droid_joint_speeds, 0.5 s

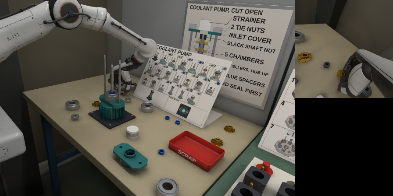R joints 3 59 57 8 94 -139, 710 90 11, -8 -1 -100, -13 99 0, 5, tips 25 47 155, 26 86 157, 9 61 105, -14 57 94, -30 56 85. Torso joints 437. Base. Camera 46 -711 457, 68 61 -41, 69 -72 7

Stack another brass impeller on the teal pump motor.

[0.00, 0.00, 0.00, 0.00, 0.00, 0.00, 1.00, 0.002, 0.014, -0.007, 0.003, -0.015, -0.007, 0.000, 0.000, -0.007, 0.000, 0.000, -0.008, -0.001, 0.000, -0.006, 0.000, 0.000, 0.000, 0.000]
